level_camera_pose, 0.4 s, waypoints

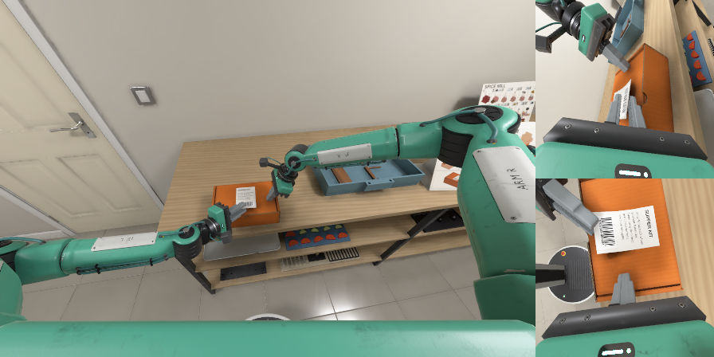R 8 543 427, -42 91 -4, -12 -1 99, 0. L -93 534 372, 61 28 74, 3 93 -37, 14. Base. Head 0 46. Camera 1496, 0 72 70, 100 0 0
R502636357458591496488499599000 L477634343561528574503593463014 B500500500 E500500

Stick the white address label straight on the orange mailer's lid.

R502638356458591495488500599000 L477627340537551578504583444014
